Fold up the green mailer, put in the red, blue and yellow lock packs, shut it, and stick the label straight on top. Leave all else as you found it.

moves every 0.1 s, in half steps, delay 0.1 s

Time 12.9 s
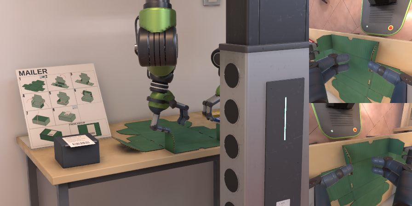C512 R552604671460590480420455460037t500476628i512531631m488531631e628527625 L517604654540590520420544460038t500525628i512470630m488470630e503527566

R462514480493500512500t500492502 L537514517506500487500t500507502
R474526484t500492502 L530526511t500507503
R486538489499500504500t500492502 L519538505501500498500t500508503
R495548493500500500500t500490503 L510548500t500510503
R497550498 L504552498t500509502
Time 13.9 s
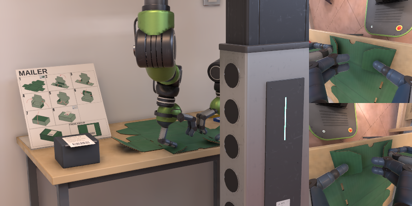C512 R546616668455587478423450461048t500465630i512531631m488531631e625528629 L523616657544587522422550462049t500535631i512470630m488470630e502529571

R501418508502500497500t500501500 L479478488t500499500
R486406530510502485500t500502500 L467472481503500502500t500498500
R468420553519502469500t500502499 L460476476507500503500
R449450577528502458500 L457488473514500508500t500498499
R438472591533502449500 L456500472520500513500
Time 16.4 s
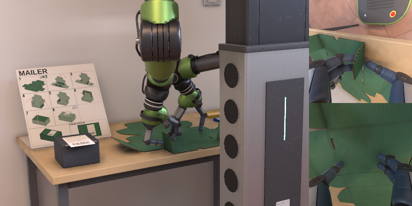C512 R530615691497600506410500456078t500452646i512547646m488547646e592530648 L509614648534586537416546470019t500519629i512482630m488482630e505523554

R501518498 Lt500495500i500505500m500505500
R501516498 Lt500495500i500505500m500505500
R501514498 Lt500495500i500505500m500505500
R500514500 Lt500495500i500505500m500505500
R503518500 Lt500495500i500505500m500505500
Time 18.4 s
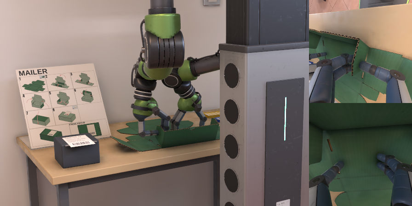C512 R530618691496600506410499457078t500452646i512547647m488547646e590530649 L503613666541589518420545461000t500505625i512491630m488491632e507530580

Lt500497502m500512490
hold
hold
L503506502
hold
Rt500508494i500493494m500491493 L502506501t500498501i500505498m500507495
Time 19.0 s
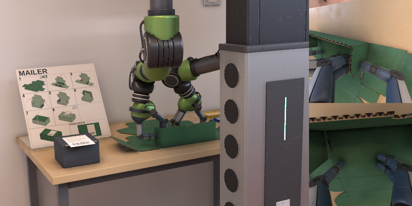C512 R530618691496600506410499457078t500452646i512547647m488547646e590530649 L501616669542589517420545460000t500506626i512491630m488491632e506531586

Rt500512488i500489489m500487488 L500504500t500500499i500501500m500501500
Rt500514486i500487488m500486485 L498504499t500502500i500499500m500498500
Rt500512493i500488496m500495497 L497502498t500503500i500497500m500497500
Rt500514496i500488498m500492498 L495500496t500504501i500496500m500496500
Rt500520492i500483494m500486495 L495498496t500510502i500492500m500491499
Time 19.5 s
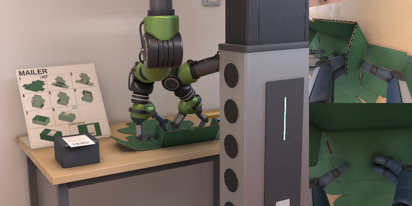C512 R530620691497600506410500457050t500467633i512535636m488533635e589530649 L501616669542589517421545459002t500508625i512489631m488489633e507531586

Rt500520490i500482493m500483492 L495498496t500518503i500485500m500484499
Rt500494498i500503496m500503497 L495498496t500520503i500483500m500483499
R501474508499498502500t500486502i500509499 L487476500t500515502m500487499
R503430525496498505500 L474438510
R519408556489500514500 L454420532500500503500
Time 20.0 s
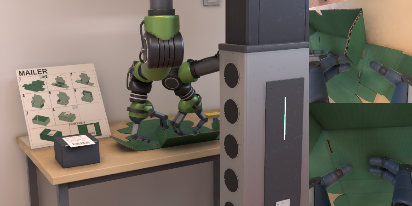C512 R530618692496600506410499456038t500472629i512528631m488527631e590530649 L499614668542589517421545460041t500529629i512471631m488471631e507531585

R547418589480500528500 L436432564501500506500t500502500m500499499
R573446617470498540500 L422464588502500507500
R586474633467498548500 L415496603502500507500
R579506625469498545500 L422528594502500507500
R558544603480500535500 L442556569
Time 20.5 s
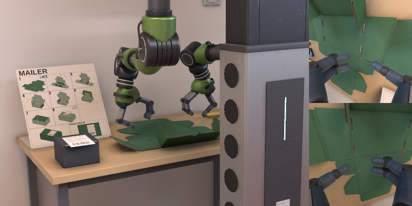C512 R540606711475596488414472458044t500468629i512530631m488530631e598531648 L485605683539590518419543460045t500532629i512469631m488469630e504531597

R535568569488500524500 L468570541
R514576534 L486572517
R503562510 L498556506
R500538500 L503534500
hold
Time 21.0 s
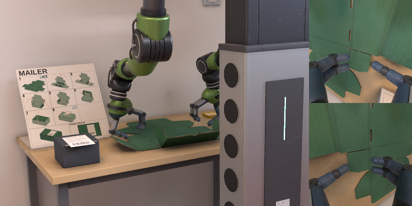C512 R545618722462590481419457460044t500468629i512530631m488530631e596530656 L480618690538591519419542460045t500532629i512469631m488469630e499530610

L501504498
hold
hold
R495500496500504500500 L503500512500506500500
R489500494500508500500 L504500527500510500500
R485500493500510500500 L509498530500510500500
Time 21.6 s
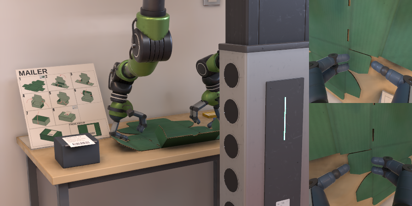C512 R545619722462591482418458461044t500469629i512530631m488530631e595530657 L480619691538591518418542461045t500532629i512469631m488469630e499530611

R483500492 L514498521
R488496493 L513496510
R489494494t500501501 L512494504t500499501
R492488494 L510486503t500497501
R494480495t500504500 L509480502t500495500
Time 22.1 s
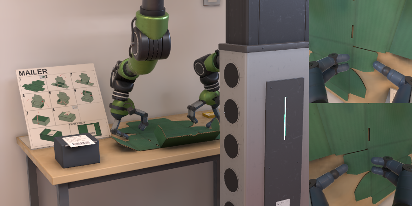C512 R543618721462591484416458464048t500464630i512530631m488530631e595530657 L481618694538591517416541464050t500536630i512469631m488469630e498529615

R494470495t500506499 L509470502t500493499
R491462495t500508499 L512462502t500492499
R485458490t500509498 L517458504t500491498
R479458488 L525458507t500490498
R471462485t500510498 L530462511t500490498
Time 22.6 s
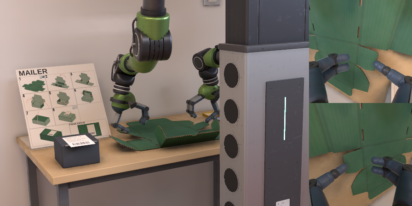C512 R542612721462591484416458464049t500464631i512530631m488530631e596530655 L482612695538591517416541464049t500536630i512469631m488469630e499529613

R467468484t500510498 L537466514t500490498
R462474480t500509498 L542472515t500491498
R458480479 L545480518
R456486478496498505500 L547486517502500494500t500498501
R456490478497500507500t500499502 L545490518503500493500t500501502
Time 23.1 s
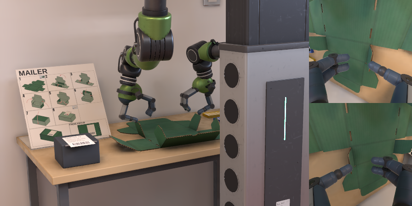C512 R535605718462591484416459464038t500475627i512530631m488530631e595530654 L489605698538591517416541464038t500524627i512469631m488469630e501529613

R456494478497500510500t500497502 L546494516503500490500t500503502
R458500479496500512500t500495503 L543498517504500488500t500505503
R461506479494500513500t500494503 L543504517506500487500t500506502
R462514480494500513500t500494503 L540512514506500487500t500507502
R473526486495500509500t500493502 L530526511t500508502
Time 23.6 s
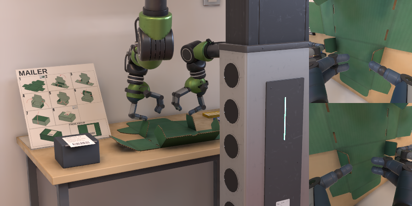C512 R526604714456588482419452465039t500474628i512530631m488530631e593530655 L498605702544588519419548465040t500526628i512469631m488469630e502529614

R483540492498500503500t500492502 L517538508502500497500t500508502
R493548497t500490503 L506548505t500509503
R496550499 L503548502
R498542499 L503542500
R501534498t500499500 L502534497
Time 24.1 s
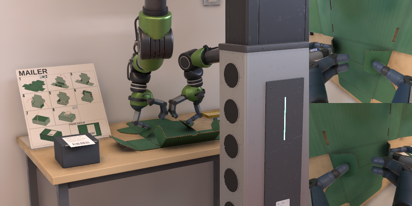C512 R523612713454587480420450466047t500466631i512530631m488530631e591529657 L500612704546587520420550466048t500534630i512469631m488469630e502528617

R502522497 L501522496
R504510498t500500499 L500504497t500500499
R513492503t500500499 L498458496t500499500
R524478509 L500416490499500504500
R534472515498500499500t500501500 L513406467498500519500t500499500
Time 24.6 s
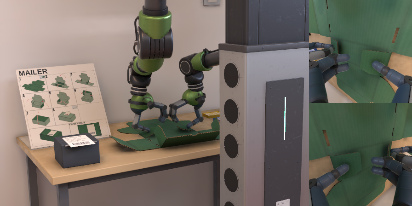C512 R524615714454587480420450466046t500467630i512530631m488530631e590529658 L500613703546587520420550466048t500534630i512469631m488469630e501528618

R540474517 L533420439494498536500t500498499
R544486522497500495500 L550450415492496552500
R545498523495500493500t500501500 L559472404491496559500
R546508526493500492500t500501500 L561488401490496564500
R543512527493500492500 L558494405491496562500
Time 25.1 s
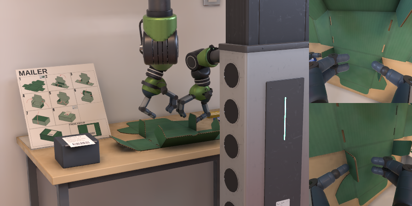C512 R532612718456587478419451467045t500468630i512530631m488530631e593530658 L507601690519597516410524462046t500532629i512469631m488469630e505531604

R531510519495498493500 L542496431494496546500
R517504511
L508498483
hold
hold
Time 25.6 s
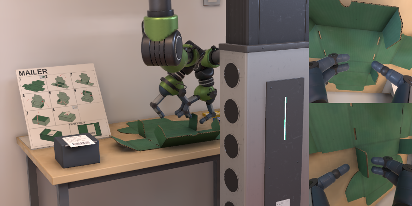C512 R537614721459588475418453468045t500468630i512530631m488530631e592529661 L513600680494599513408500460046t500532629i512469631m488469630e506531598

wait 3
R501498498 L501498498
hold
hold
R500498497t500505500i500495500m500495500 L501518498t500508510i500491509m500492510
R500498497500502500500 L501536498500502500500t500514516i500485516m500485516
Rt500505500i500495500m500495500 L503550500i500486514
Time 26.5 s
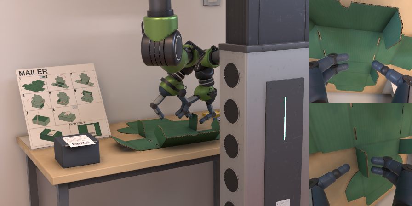C512 R537613721459588476418453468041t500470630i512529631m488528631e592529661 L513601679494599513408500460054t500536634i512465636m488465635e506531598

Rt500505500i500495500m500495500 L503552500
Rt500505500i500495500m500495500 L502548501t500504502i500497502m500497502
Rt500505500i500495500m500495500 L502542501m500499501
Rt500505500i500495500m500495500 L501536498
Rt500505500i500495500m500495500 L501532498
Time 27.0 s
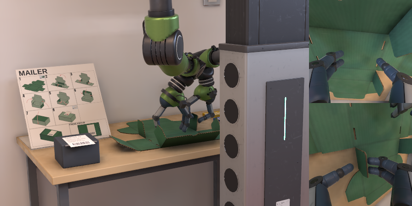C512 R537613721459588476418453468026t500478630i512521631m488521631e592529661 L513611680494599513408500461077t500547645i512453647m488453646e507531601

Rt500505500i500495500m500495500 L501526498
Rt500505500i500495500m500495500 L500522500
Rt500505500i500495500m500495500 L500520497
Rt500505500i500495500m500495500 L500518497
Rt500505500i500495500m500495500 L500516497
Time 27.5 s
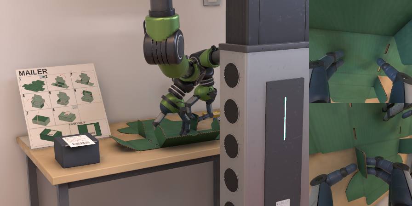C512 R537613721459588476418453468012t500485630i512514631m488514631e592529661 L513616680494599513408500461078t500548645i512453647m488453647e508531603

Rt500505500i500495500m500495500 L501514498
Rt500505500i500495500m500495500 L500514497
Rt500505500i500495500m500495500 L500518497
Rt500505500i500495500m500495500
R500498497503502500500t500503497i500498498m500498498
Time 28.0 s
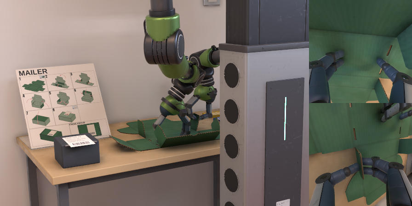C512 R537613721459588476418453468000t500491630i512508631m488508631e592529661 L514618680496599513408501461077t500548645i512454645m488453647e508531603

R502490484510502500500t500506494i500495496m500495496 L498516496t500500501i500499502
R505480468520500501500t500509492i500493494m500493494 Li500498502
R507476452529500502500
R511478442531500507500t500509494i500493496m500493496 Li500498503
R514484437530500511500m500493497 Li500498503
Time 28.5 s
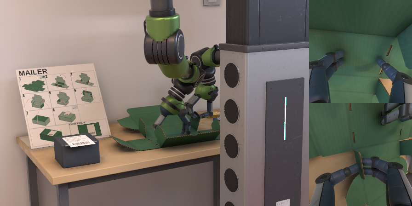C512 R538611717458590486418456464000t500492628i512507630m488507630e596530654 L514618680496599513408501462077t500548645i512454645m488453647e508531603

R517492437529500515500 Li500498503
R522506438527498517500
R523518439528498517500
R522528443524498514500 Li500497502
R518534448521500512500t500508496i500491493m500492496 Lt500501500
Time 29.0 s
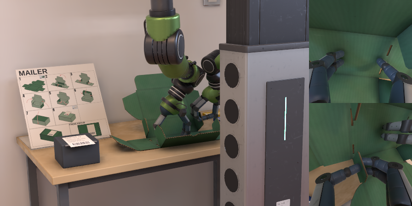C512 R541611706450586504422457454000t500493627i512508632m488508630e610531636 L514618680496599513408502462077t500548646i512454646m488453647e508531603

R513530462 Li500496502
hold
Rt500507497
Li500495502
hold
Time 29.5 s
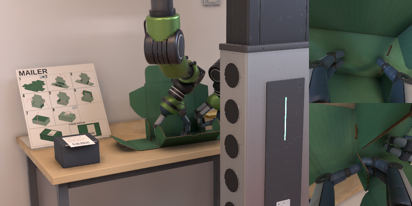C512 R543615701446584511424458451000t500493627i512508632m488509631e617530630 L514618680497599513408502462077t500548645i512454647m488453647e508531603

Lt500501501
R501504496500500497500t500506498i500490491 L495490496502498504500i500495502
R501504496502502491500 L493442497504496501500
R501504496504504488500 L485394490513492493500t500501500i500495501
R499504494505506484500 L474356487526486480500t500500499i500501499
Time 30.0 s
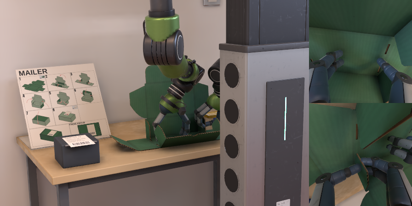C512 R543615701448585512422460451000t500493627i512508632m488508631e617530630 L513614680497599514408502461080t500549646i512450648m488453647e507531601

R499504494505506484500 L458366472529478467500t500499499i500503498
R499504494507506482500 L446398465525468456500
R501504496507506482500 L438436459516460448500i500502499
R501504498507506482500t500505499m500492495 L436464459508456445500
R501506498507508482500 L436480459505454443500
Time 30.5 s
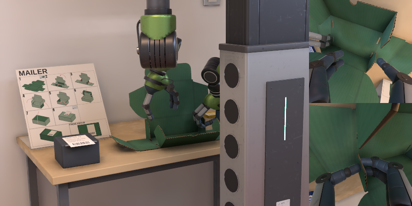C512 R543615701459589519416471453000t500493627i512507631m488508630e616530633 L505593675517594530421532447078t500548645i512453647m488453647e504531583

R501506498507508482500 L437488457504454444500
R501506498505506484500 L437492457502454443500
L437494457501454444500
L438498459499454443500
L443502462497452443500
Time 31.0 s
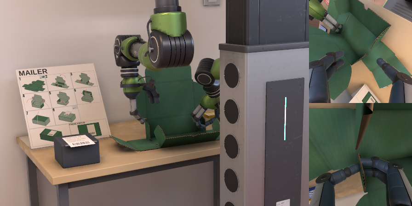C512 R544615701469592524412482456000t500493627i512507630m488508629e614531636 L492590667541581542460557428078t500548645i512453647m488453647e512530577

L454512471491452444500
L468524485483454448500
L486540499477454448500
L500552510473454450500
L507560513472454452500
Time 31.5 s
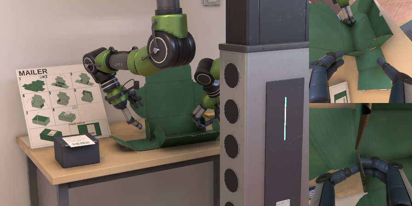C512 R544615701469592524412482456000t500493627i512507630m488508629e614531637 L486594663554567552508557418078t500548645i512453647m488453647e512531586

L510560516471454453500
L510560516466458453500
L510554516464466448500
Rt500505500i500490492m500493497 L507542513468476454500
L504524508
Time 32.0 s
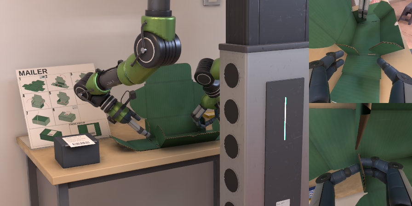C512 R543615701469592524412482456000t500493627i512507630m488508629e614531637 L488606666560559554548528417078t500548645i512453647m488453647e503531595

hold
L503502500495498496500
hold
hold
hold
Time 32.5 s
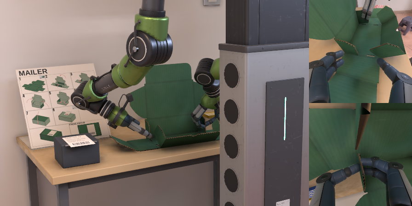C512 R544615701469592524412482456000t500493628i512507630m488508630e614531637 L488608667563557553554517417078t500548645i512453647m488453647e498531601

L500500500t500501500
Lt500509500i500491500m500491500
Lt500528497i500473497m500473497
Lt500542489i500455488m500455488
Lt500545482i500455483m500455483
Li500471486m500471486
Lt500517489i500484489m500484489
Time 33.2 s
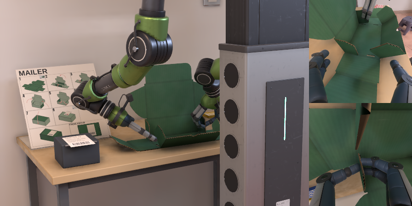C512 R544615701469592524412482456000t500493628i512507630m488508630e614531637 L488608667563557553553517417126t500587638i512414639m488414639e498531601

Lt500506495i500493495
Rt500504499i500489491m500492496 Li500496497m500496497
L506502499498502499500
L527512504493514492500
L552526511487524487500
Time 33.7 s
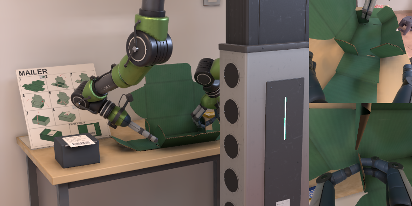C512 R544615701469592524412482456000t500493628i512507630m488508630e614531637 L488608667563557553553517417126t500602627i512398628m488398629e498531601

L567532518486528486500
L569532519486524489500
L561524520491516493500
L550520517
L534512512
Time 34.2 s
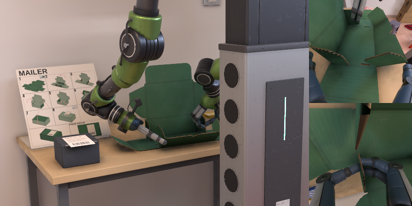C512 R544615701469592524412482456000t500493628i512507630m488508629e614531637 L499613670575555537541506409126t500602628i512397628m488397628e492529611

hold
Li500501501
hold
Lt500502498
Li500502501
Lt500491506i500501501m500510506
